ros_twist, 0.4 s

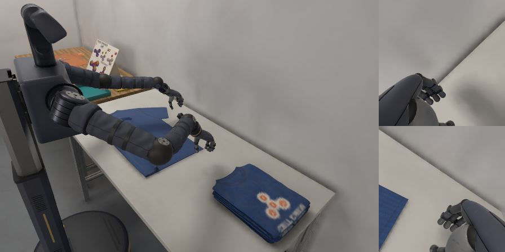R 629 -255 97, 0 0 -100, 100 -5 0, 39, tips 15 20 125, 21 74 126, 4 74 125, -12 75 122, -27 77 109. L 762 219 90, 11 -1 -99, -99 5 -11, 45, tips 15 -17 124, 21 -77 125, 4 -77 125, -13 -77 122, -27 -79 109. Base. Camera -37 -1074 876, 49 70 -52, 83 -55 5

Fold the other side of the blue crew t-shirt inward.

right_twist: {linear: {x: 0.060, y: 0.147, z: 0.012}, angular: {x: 0.00, y: -0.01, z: 0.23}}
right_gripper: {position: 0.039}
right_thumb: {thumb_x: 0.000, thumb_y: 0.000, thumb_z: 0.000}
right_index: {index_x: 0.000, index_y: 0.000, index_z: 0.000}
right_middle: {middle_x: 0.000, middle_y: 0.000, middle_z: 0.000}
right_ring: {ring_x: 0.000, ring_y: 0.000, ring_z: 0.000}
right_little: {little_x: 0.000, little_y: 0.000, little_z: 0.000}
left_twist: {linear: {x: -0.034, y: 0.187, z: 0.023}, angular: {x: 0.00, y: 0.08, z: 0.23}}
left_gripper: {position: 0.037}
left_thumb: {thumb_x: 0.000, thumb_y: -0.015, thumb_z: 0.000}
left_index: {index_x: 0.000, index_y: 0.009, index_z: 0.000}
left_middle: {middle_x: 0.000, middle_y: 0.005, middle_z: 0.000}
left_ring: {ring_x: 0.000, ring_y: 0.005, ring_z: 0.000}
left_little: {little_x: 0.000, little_y: 0.007, little_z: 0.000}
cmd_vel: {linear: {x: 0.000, y: 0.000}, angular: {z: 0.000}}
